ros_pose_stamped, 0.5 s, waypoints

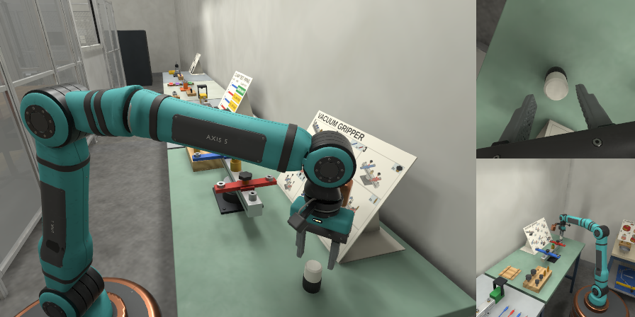R 486 -562 86, 0 0 -100, -34 94 0, 54. Camera 90 -813 513, 56 72 -41, 78 -62 -2
pose: {position: {x: 0.4864, y: -0.5616, z: 0.0862}, orientation: {x: -0.173, y: 0.985, z: 0.002, w: 0.000}}
gripper: {position: 0.0545}

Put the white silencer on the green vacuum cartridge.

pose: {position: {x: 0.4851, y: -0.5606, z: 0.0252}, orientation: {x: -0.173, y: 0.985, z: 0.002, w: 0.000}}
